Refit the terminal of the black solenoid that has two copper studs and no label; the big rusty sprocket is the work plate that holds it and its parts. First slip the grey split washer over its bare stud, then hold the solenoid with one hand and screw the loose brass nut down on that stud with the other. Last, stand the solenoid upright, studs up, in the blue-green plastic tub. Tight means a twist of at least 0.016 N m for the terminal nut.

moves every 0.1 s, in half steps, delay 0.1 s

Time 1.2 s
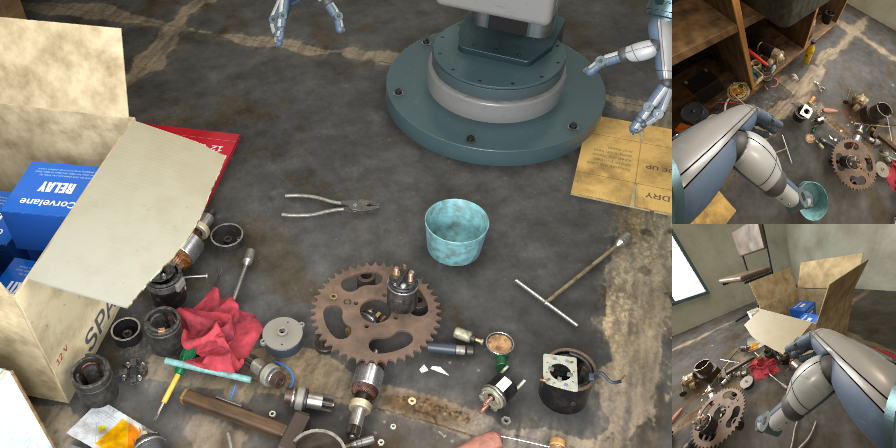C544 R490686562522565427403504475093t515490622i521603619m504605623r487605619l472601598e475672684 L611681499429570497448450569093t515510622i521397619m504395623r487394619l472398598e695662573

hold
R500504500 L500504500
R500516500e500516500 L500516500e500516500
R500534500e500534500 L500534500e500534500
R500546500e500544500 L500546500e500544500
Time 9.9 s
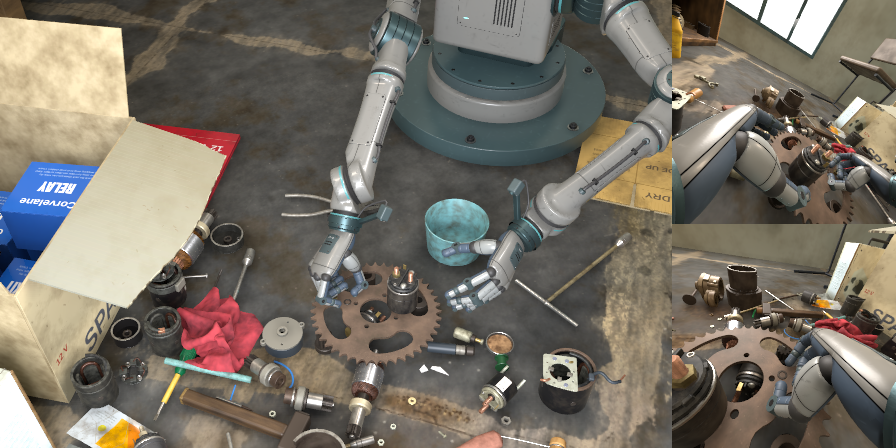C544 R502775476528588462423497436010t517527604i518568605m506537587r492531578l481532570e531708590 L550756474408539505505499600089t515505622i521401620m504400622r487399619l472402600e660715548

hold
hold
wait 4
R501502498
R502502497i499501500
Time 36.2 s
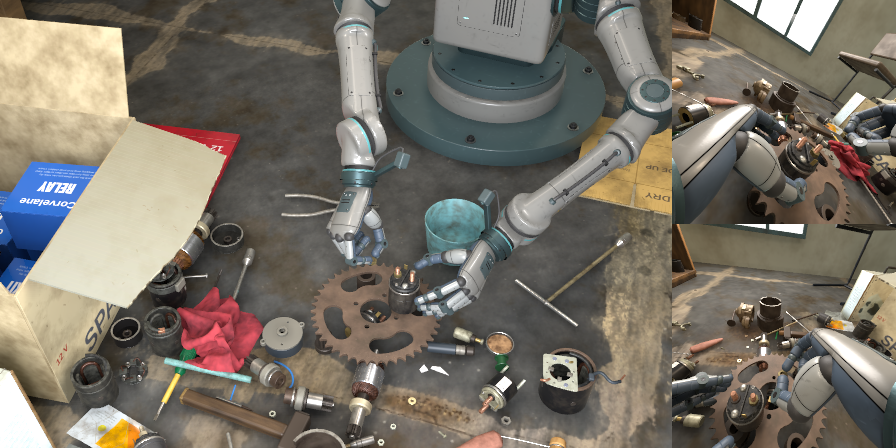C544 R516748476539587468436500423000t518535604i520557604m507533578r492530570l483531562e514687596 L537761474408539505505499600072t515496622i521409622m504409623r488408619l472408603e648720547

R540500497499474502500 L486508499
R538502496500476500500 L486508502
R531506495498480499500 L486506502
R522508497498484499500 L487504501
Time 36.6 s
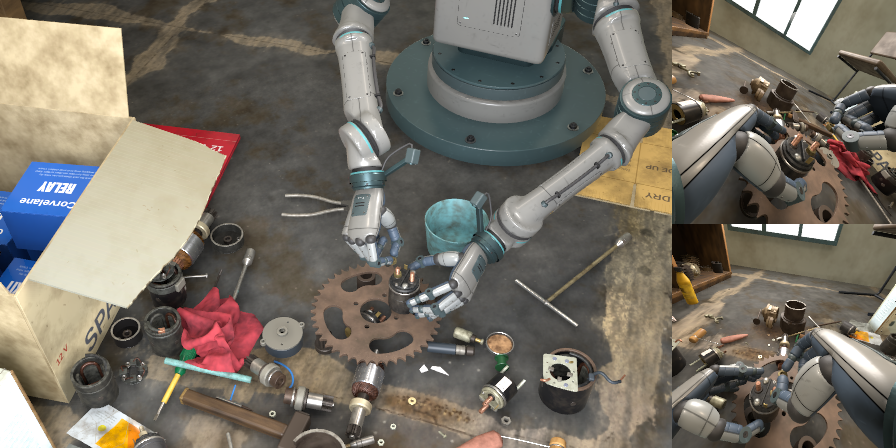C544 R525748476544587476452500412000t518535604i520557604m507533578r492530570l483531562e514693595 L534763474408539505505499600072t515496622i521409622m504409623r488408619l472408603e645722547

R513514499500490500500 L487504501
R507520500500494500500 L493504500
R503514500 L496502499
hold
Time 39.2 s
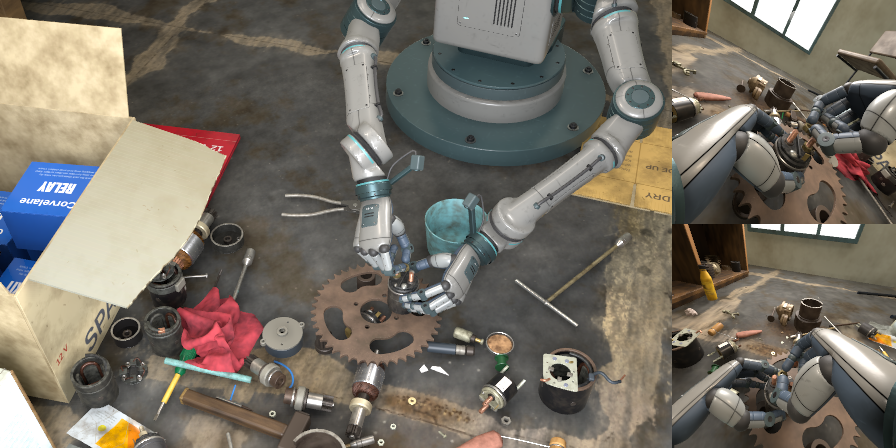C544 R530752475548586481461501408000t518535604i520557604m507533578r492530570l483531562e518699593 L531764474408539505505500600049t516487623i521423623m504423623r487426620l472429607e642723547

R507502498
R507504498502500497500
R506504499
R507502498501502496500 Lt501466489r501506499
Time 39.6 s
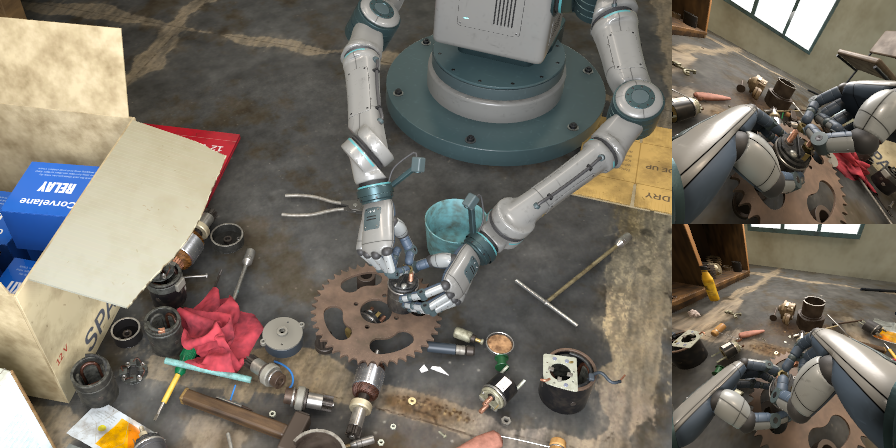C544 R531752474550584481461503408000t518535604i520557604m507533578r492530570l483531562e520701592 L531764474408539505505500600049t516487623i521423623m504423623r487426620l472429607e642723547

R504502498
hold
R500502500
R500504500
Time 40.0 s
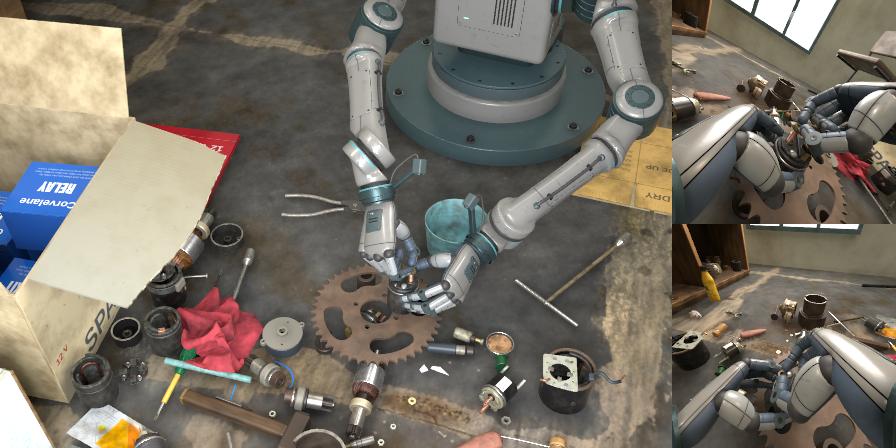C544 R532753474552583481460504408000t518535604i520557604m507533578r492530570l483531562e521702592 L531764474408539505505500600049t515487623i521423623m504423623r487426620l472429607e642723547

hold
R500504500
hold
R500500500
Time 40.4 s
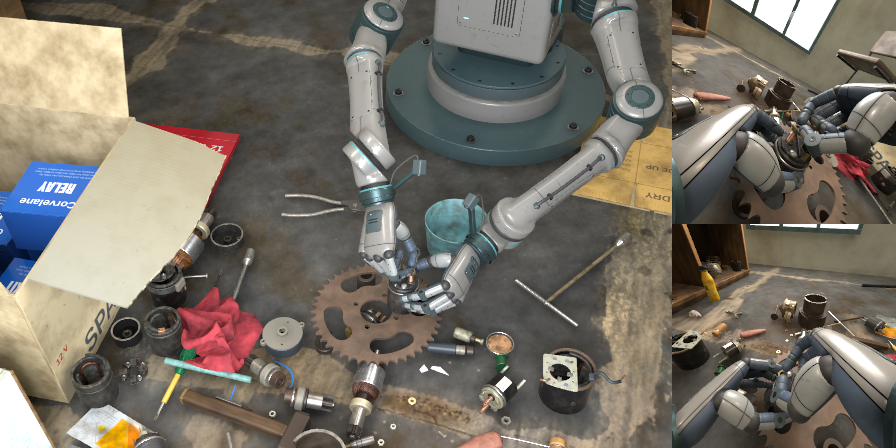C544 R532753474552583481460504408000t518535604i520557604m507533578r492530570l483531562e521702592 L531764474408539505505500600049t515487623i521423623m504423623r487426620l472429607e642723547

hold
Lt500466489
hold
hold
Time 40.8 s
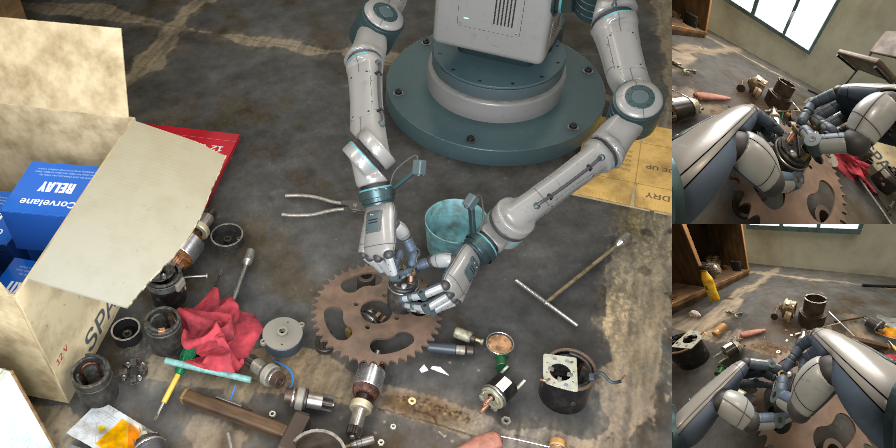C544 R532753474552584481460504408000t518535604i520557604m507533578r492530570l483531562e521702592 L531764474408539505505500600049t515487623i521423623m504423623r487426620l472429607e642723547

hold
Rt500501499i500497498
Ri500499500r500500499
Rt500499500i500501500r500500499l499500500
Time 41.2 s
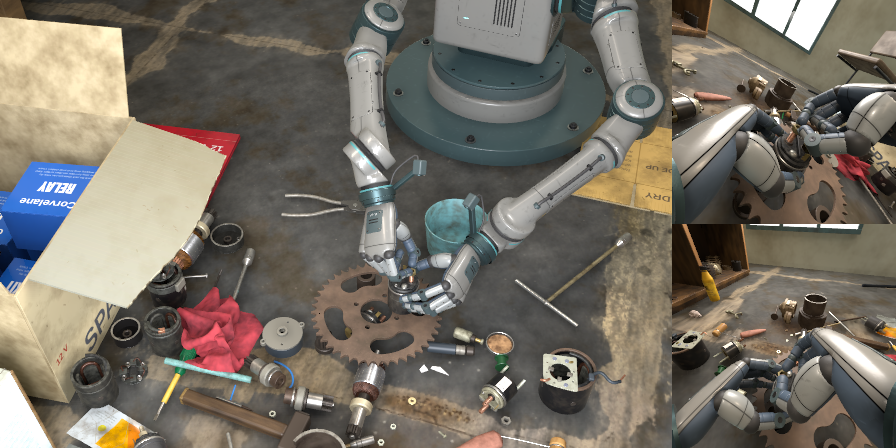C544 R533753474552583481460504408000t518535604i519557604m507533578r492530570l483531562e521702592 L531764474408539505505500600049t515487623i521423623m504423623r487426620l472429607e642723547

Rt500497500i500503500r499500500l499500500
Rt500494501i500505501r499500500l501500500
Ri499508502m500501504r500501503l500501502
Rt500498500i499506501m500502506r500500504
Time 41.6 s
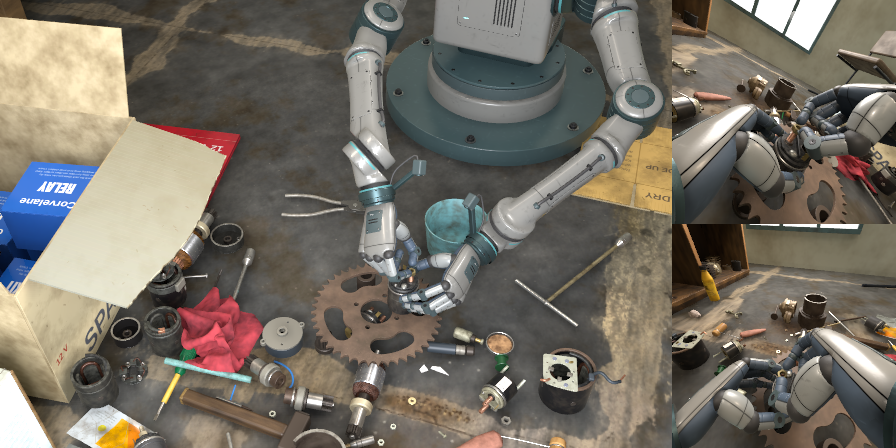C544 R532753474552584481460504408001t518531605i520561604m507533578r491530571l482531562e521702592 L531764474408539505505500600049t515487623i521423623m504423624r487426620l472429607e642723547

Rm499502507r500500505l500500506
Rt499500499i499501500m499502505r500501504l500500507
Rr500501503l500501505 Lt499466489
Rt499495499i499504500
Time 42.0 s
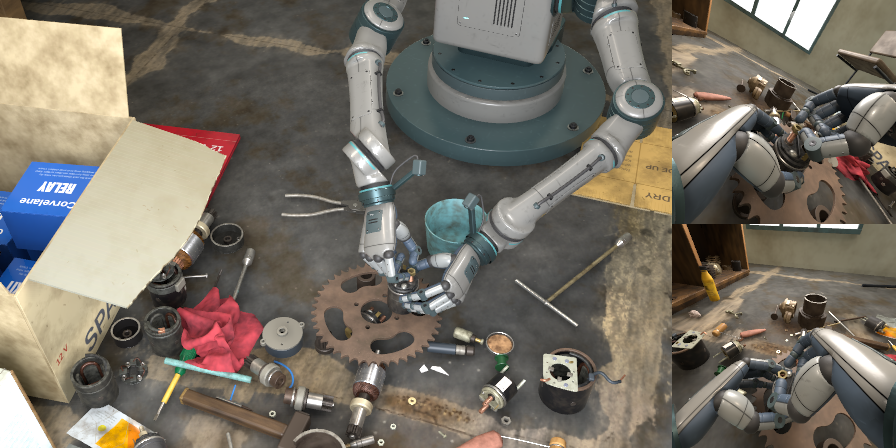C544 R532753474552584481460504408005t518530604i518566605m506535585r491531577l482531568e521702592 L531764474408539505505500600049t515487623i521423623m504423624r487426620l472429607e642723547

R500488500500498500500t498484504i497515503m500501501l500501502
R500476500499498502500t498482509i498516508
R502476501499498504500t498487507i498512507
R502486504500494507500t499494504i499507505
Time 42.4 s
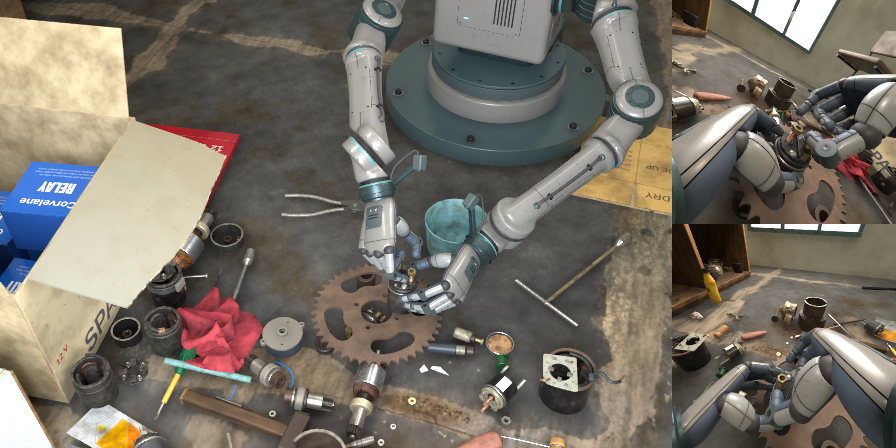C544 R532750474551584481461503408029t516514610i516580611m506536586r491531578l482532570e521701592 L531764474408539505505500600049t515487623i521423623m504423624r487426620l472429607e642723547

R504490508497490510500t499497502
R503490510495488514500
R503492512495486521500
R505494516494484525500
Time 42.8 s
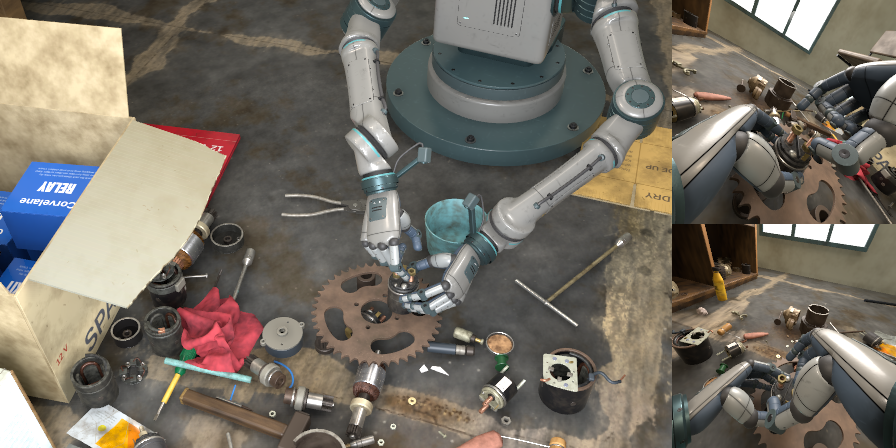C544 R533748476544588483468498405036t515510613i515585614m506537587r491531578l482532570e517696593 L531764474408539505505500600049t515487623i521423623m504423624r487426620l472429607e642723547

R504494518494482525500
R505496516494480525500
R507496518493480527500
R507496518493480527500
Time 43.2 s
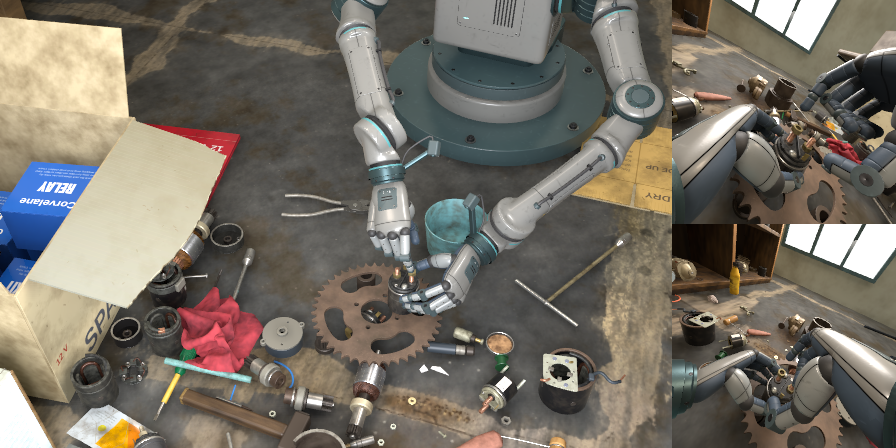C544 R533748480528595484483488402036t515510613i515585614m506537587r491531578l482532570e513690596 L531764474408539505505500600049t515487623i521423623m504423624r487425620l472429607e642723547

R504496518494482525500
R506496519494482525500
R505496516495482524500
R505498514496484522500
